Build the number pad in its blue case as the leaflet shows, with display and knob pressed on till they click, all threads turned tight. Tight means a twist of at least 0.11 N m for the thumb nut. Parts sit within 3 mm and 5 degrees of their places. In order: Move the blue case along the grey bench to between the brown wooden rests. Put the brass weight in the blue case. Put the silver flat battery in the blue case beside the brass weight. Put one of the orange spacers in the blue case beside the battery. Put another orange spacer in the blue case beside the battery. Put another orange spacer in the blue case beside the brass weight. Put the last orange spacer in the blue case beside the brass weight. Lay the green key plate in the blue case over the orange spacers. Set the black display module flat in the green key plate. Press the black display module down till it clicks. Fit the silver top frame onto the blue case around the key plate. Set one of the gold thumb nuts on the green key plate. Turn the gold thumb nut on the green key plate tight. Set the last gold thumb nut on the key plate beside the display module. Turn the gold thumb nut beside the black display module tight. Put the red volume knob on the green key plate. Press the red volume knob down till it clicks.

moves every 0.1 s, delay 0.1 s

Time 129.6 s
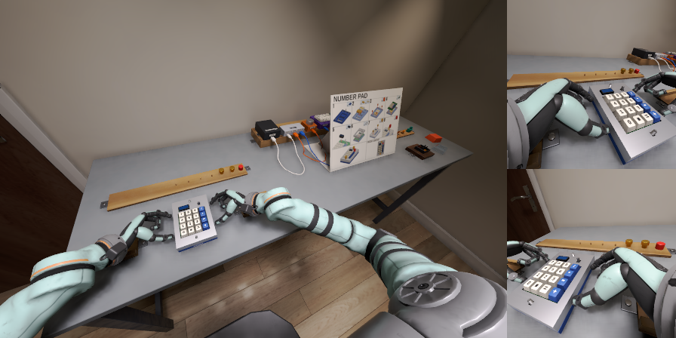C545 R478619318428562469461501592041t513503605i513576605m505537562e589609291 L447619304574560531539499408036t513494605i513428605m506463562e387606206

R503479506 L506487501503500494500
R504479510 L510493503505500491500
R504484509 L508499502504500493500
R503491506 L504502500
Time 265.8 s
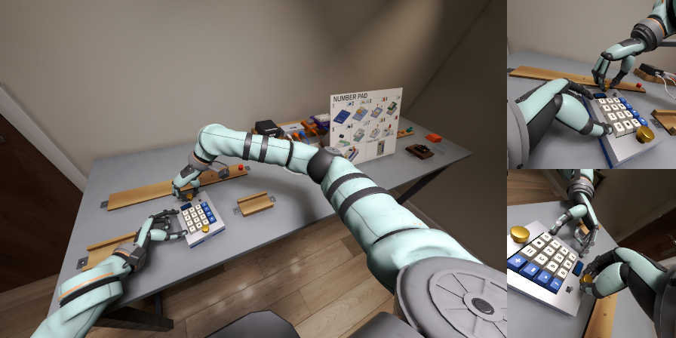C545 R457614326502600501406502467012t512527604i520552605m506553605e549572324 L454618306572549549556501417039t517495605i515425606m506463561e406622202

R501499500501553501500
R501499500501554500500
R501499501501554500500
R501499501501554500500
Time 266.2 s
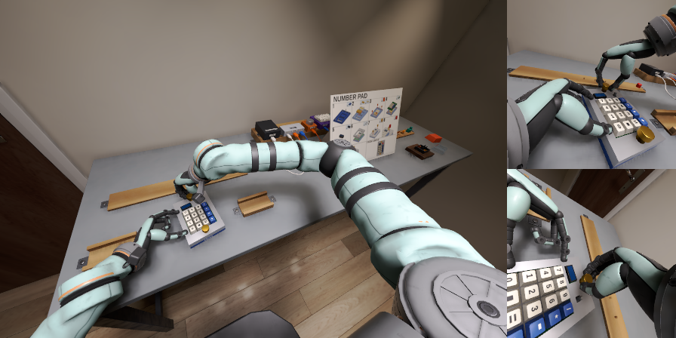C545 R457614326501600500411501546012t512528604i520552605m506554605e551567325 L454618306572549549556501417039t517496605i515425606m506463561e406622202

R501499501501555499500
R501498501501555499500
R501498501502550500500
R501498501502531500500
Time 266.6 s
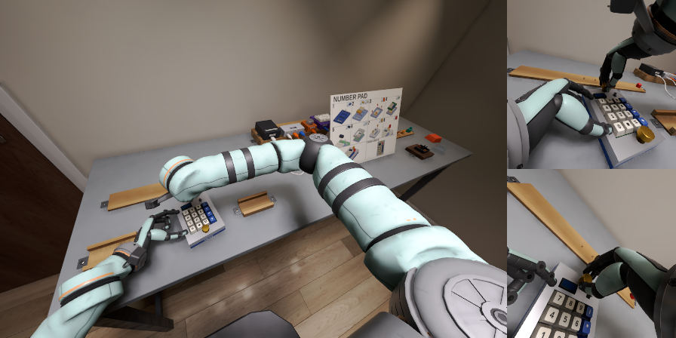C545 R457614326501600499474501596012t514527604i521552605m506553605e536563324 L455618306572549549556501417039t517496605i516425606m506463561e406622202

R502498501501511500500
hold
hold
hold
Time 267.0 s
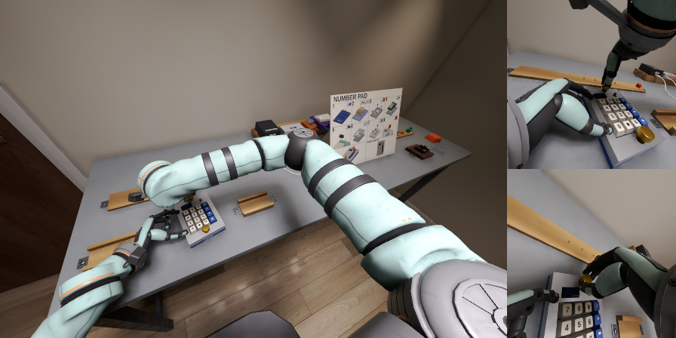C545 R457614327501600500501500600012t514526604i520551605m505552605e529560322 L455618306572549549556501417039t517496605i516425606m506463561e406622202

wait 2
R501498500500495500500t500508498i499496499m500497499
R501498500500489500500t500502500i500499500m500499500
R502498500499480500500t500499500i500501500m500501500
R502499500499470500500t500499500i500501500m500501500
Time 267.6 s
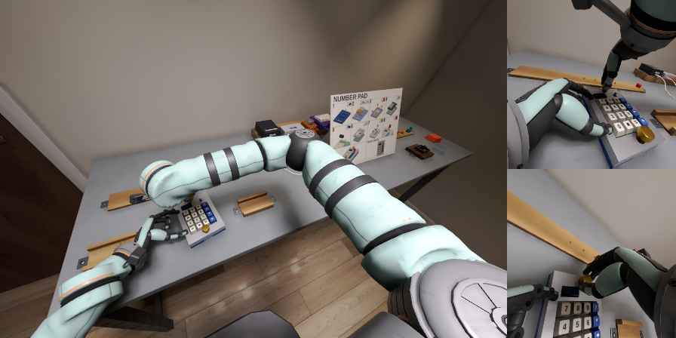C545 R457614326501600501489500599014t514526604i521552605m506552605e533562323 L454618306572549549556501417039t517496605i516425606m506463561e406622202

R501499500499460501500t499498500i500502500m500502500
R501499500499452501500t499498500i500502500m500503500
R501499500499447501500
R500498500500446501500
